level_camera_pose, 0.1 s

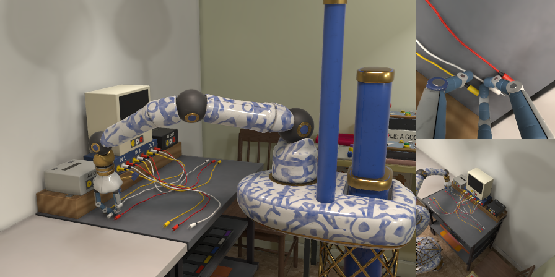R -332 594 1368, 4 98 17, -24 18 -95, 16, tips 0 -34 147, 7 1 144, -7 0 144. Base. Camera 608, 0 25 97, 100 2 0
R417648592504598517476518405016t500500500i500500500m500500500 B500500500

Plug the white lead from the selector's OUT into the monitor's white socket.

Rt500500499i487496492m514496492
